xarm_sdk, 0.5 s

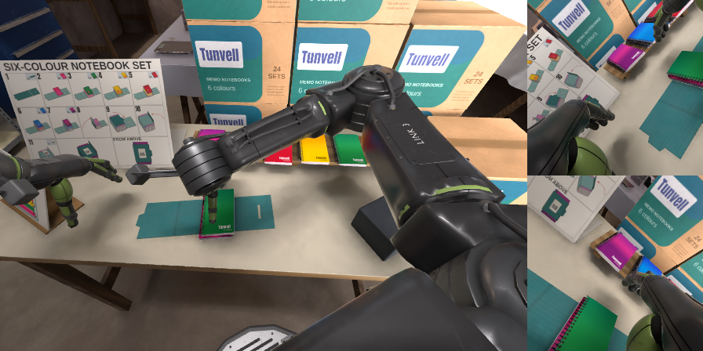R 434 -73 894, 2 1 -100, 94 -34 2, 96, tips 15 -29 113, 21 123 113, 4 123 114, -12 123 111, -29 119 90. L 501 158 926, 1 -2 -100, -71 70 -2, 96, tips 15 12 123, 21 -106 124, 4 -106 125, -13 -107 122, -28 -104 102. Base. Camera 93 -33 1320, 59 -29 -75, -44 -90 0
right.set_servo_cartesian([434.0, -73.4, 894.0, 179.0, -1.1, 69.9])
right.set_gripper_position(850)
right.move_thumb(15.2, -28.9, 113.0)
right.move_index(20.7, 122.7, 113.3)
right.move_middle(4.4, 122.6, 114.5)
right.move_ring(-12.4, 123.2, 110.7)
right.move_little(-28.8, 119.4, 90.0)
left.set_servo_cartesian([500.7, 158.1, 926.2, -178.8, -0.4, -134.8])
left.set_gripper_position(850)
left.move_thumb(15.1, 12.0, 123.1)
left.move_index(21.1, -105.7, 124.2)
left.move_middle(4.0, -106.2, 125.3)
left.move_ring(-12.5, -106.9, 121.5)
left.move_little(-28.1, -104.4, 102.2)
base.move(0.0, 0.0, 0.0)

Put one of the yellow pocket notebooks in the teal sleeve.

right.set_servo_cartesian([458.2, -203.4, 916.4, 178.9, -0.7, 66.5])
right.move_thumb(15.4, -29.0, 112.9)
right.move_index(20.7, 122.7, 113.4)
right.move_middle(4.4, 122.5, 114.5)
right.move_ring(-12.4, 123.7, 110.5)
right.move_little(-28.4, 119.4, 90.1)
left.set_servo_cartesian([500.7, 156.9, 926.6, -178.8, -0.4, -134.8])
base.move(0.1, 0.2, 0.0)
